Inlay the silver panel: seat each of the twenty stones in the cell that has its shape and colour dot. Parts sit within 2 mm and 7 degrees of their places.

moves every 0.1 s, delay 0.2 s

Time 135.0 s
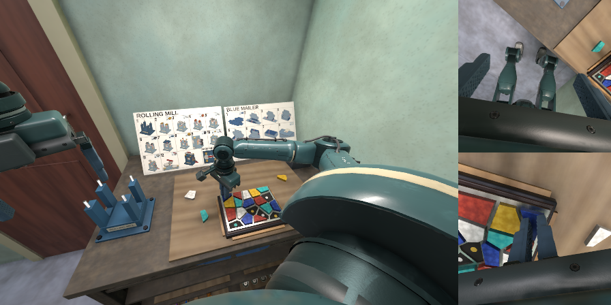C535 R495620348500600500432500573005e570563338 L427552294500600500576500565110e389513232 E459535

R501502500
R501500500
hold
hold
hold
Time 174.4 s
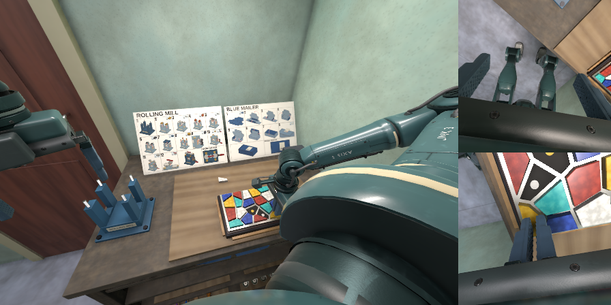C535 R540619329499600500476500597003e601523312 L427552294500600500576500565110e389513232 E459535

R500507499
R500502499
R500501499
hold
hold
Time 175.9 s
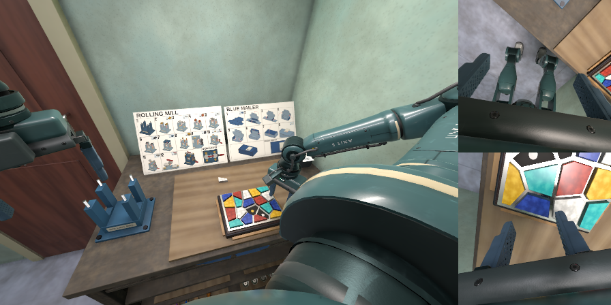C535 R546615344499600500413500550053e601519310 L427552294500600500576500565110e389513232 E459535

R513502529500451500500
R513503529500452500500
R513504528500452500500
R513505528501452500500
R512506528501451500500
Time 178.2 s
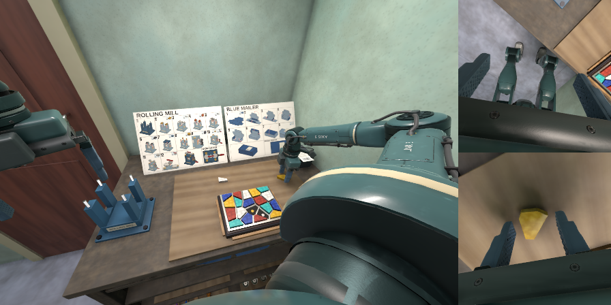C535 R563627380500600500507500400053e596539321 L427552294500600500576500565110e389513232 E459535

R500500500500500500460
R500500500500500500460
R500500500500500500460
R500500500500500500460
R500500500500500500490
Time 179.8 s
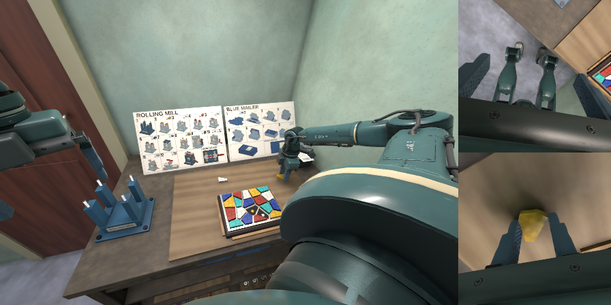C535 R559622376500600500495500400036e598535320 L427552294500600500576500565110e389513232 E459535

R467483465500547500500e504493494
R466485464499550500500
R465487463499550500500
R464489462499551500500
R464491462500551501500
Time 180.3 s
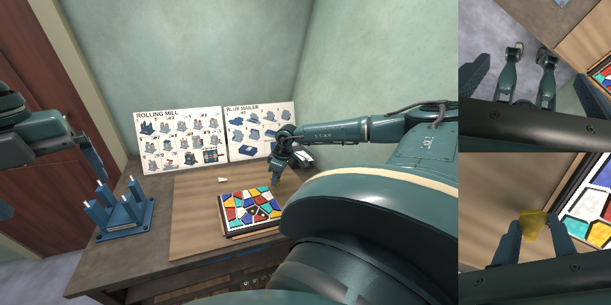C535 R542614358500600500424500436036e599532317 L427552294500600500576500565110e389513232 E459535

R465494463500550501500
R466498464500549500500
R469503467499545500500
R473510472499540500500
R481513481500530500500
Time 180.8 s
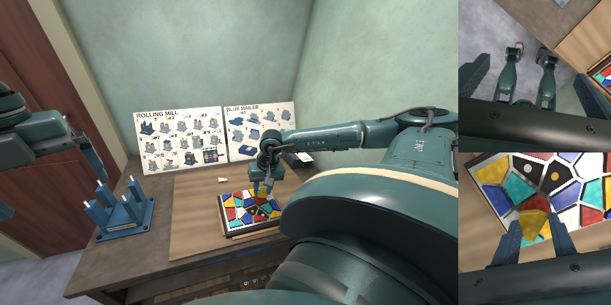C535 R524612339500600500401500517036e596540322 L427552294500600500576500565110e389513232 E459535

R491513490500518500500
R497509496
R500504499500502500500
R500501500500501500500
hold
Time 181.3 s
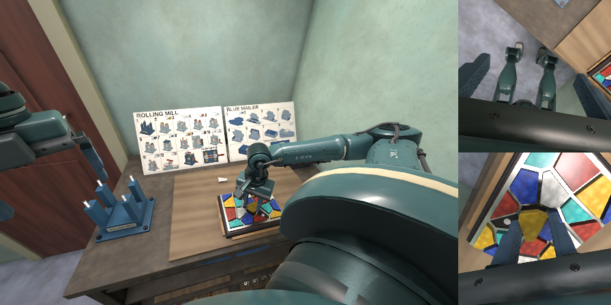C535 R519617333500600500410500545036e592547325 L427552294500600500576500565110e389513232 E459535

hold
R500504500
R500507500
R500508500
R500505500
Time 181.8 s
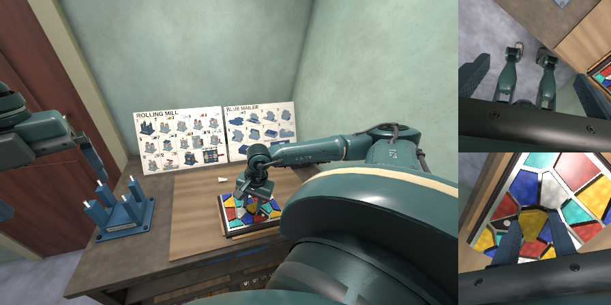C535 R519618333500600500411500545036e592547325 L427552294500600500576500565110e389513232 E459535

hold
hold
hold
R500500501500500500510
R500500501500500500507
R500500500
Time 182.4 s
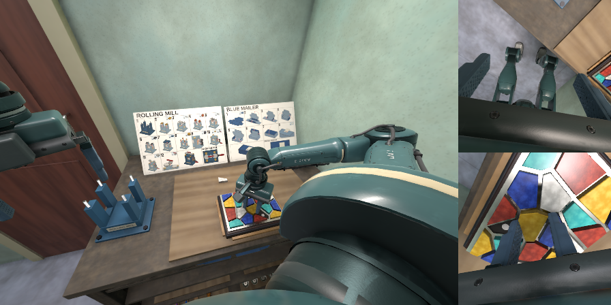C535 R519620333500600500411500545036e592548326 L427552294500600500576500565110e389513232 E459535

hold
R500499500
R500496500
R500495500
hold
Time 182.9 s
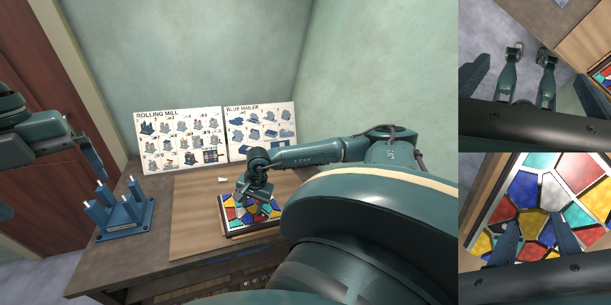C535 R519619333500600500411500545043e592548325 L427552294500600500576500565110e389513232 E459535

hold
hold
R500501500500500500471
hold
R500502500
R500504500
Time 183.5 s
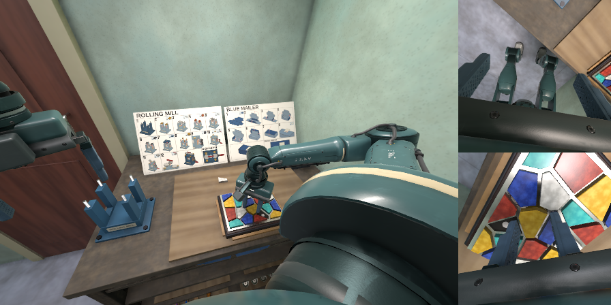C535 R519618333500600500411500545031e592548325 L427552294500600500576500565110e389513232 E459535

R500510500
R500513500
R500507500
R500502500
R500501500
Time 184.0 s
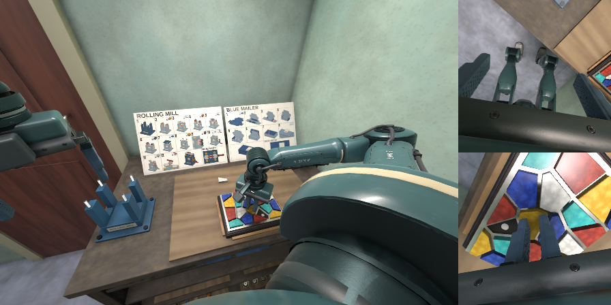C535 R519620334500600500411500545014e592548326 L427552294500600500576500565110e389513232 E459535

hold
hold
R497492504500499500540
R493483511500496500540
R484482526500487500539
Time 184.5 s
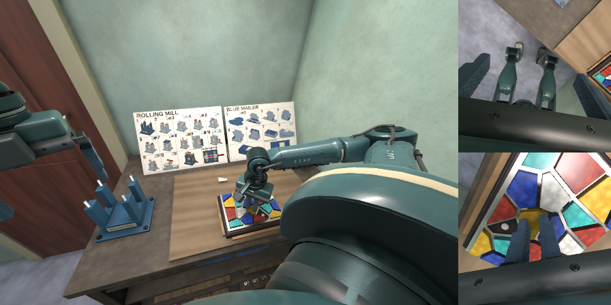C535 R518619334500600500411500545017e592548326 L427552294500600500576500565110e389513232 E459535

R475487539500478500500
R467496550500472500500
R465504555500468500500
R464512556500466500500e453526520
R466516553501466500500
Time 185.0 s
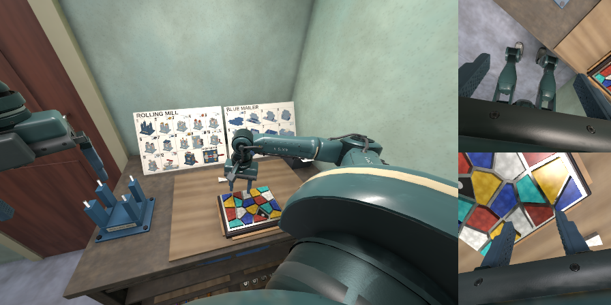C535 R505614355500600499400500507056e578562334 L427552294500600500576500565110e389513232 E459535

R470519547501470501500
R477520536501476500500
R486517523501484500500
R493513512502492500500
R498507505
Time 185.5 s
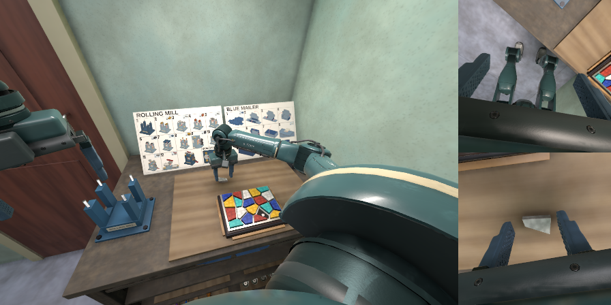C535 R492623376500600499409500459056e558569340 L427552294500600500576500565110e389513232 E459535

hold
hold
hold
R500505500
R500508500
R500507500
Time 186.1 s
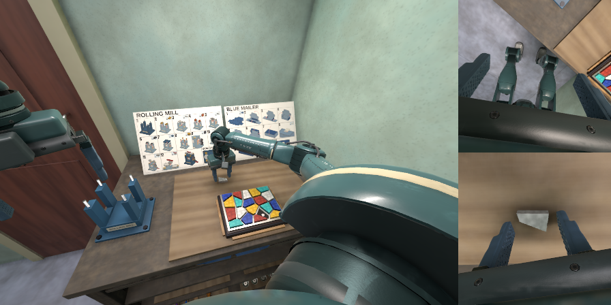C535 R491625377500600500409500459056e557569340 L427552294500600500576500565110e389513232 E459535

hold
hold
hold
R500500500500500500460
R500500500500500500460
R500500500500500500460
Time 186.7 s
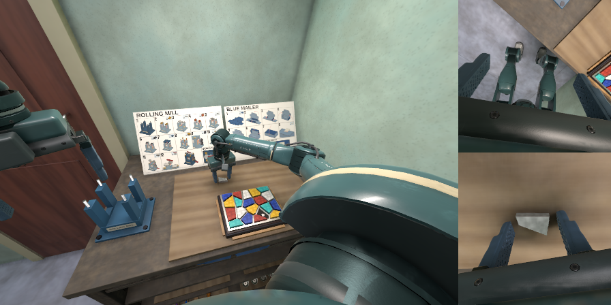C535 R491627377500600500409500459047e557570340 L427552294500600500576500565110e389513232 E459535

R500500500500500501460
R500500500500500501490
R500500500500500500490
R500500500500500499490
hold
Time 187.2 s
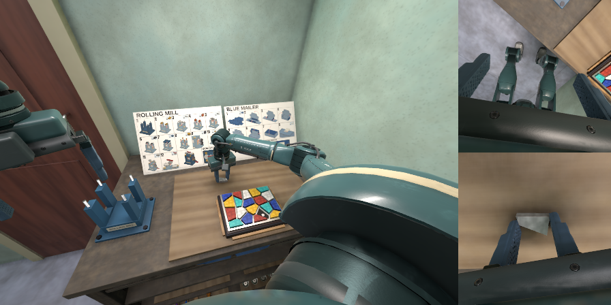C535 R491627377500600500409500459039e557570340 L427552294500600500576500565110e389513232 E459535

hold
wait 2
R504493495
R510485488500502501500
R519480477500507501500
R527478467499511500500
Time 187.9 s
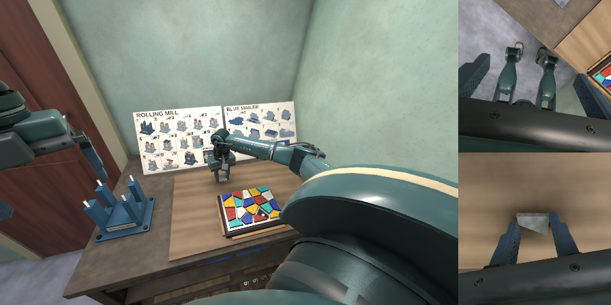C535 R492625376500600501409500459039e560569339 L427552294500600500576500565110e389513232 E459535

R533479459499515499500
R536481455499517500500
R538483452499518500500
R539486451499518500500
R539491451499518500500
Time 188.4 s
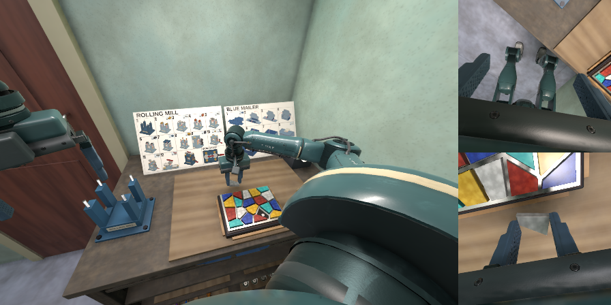C535 R508614357499600501402499481039e582557332 L427552294500600500576500565110e389513232 E459535

R538496451499518500500
R532504458499516500500
R525511467499513500500
R515514481499508500500
R507512492
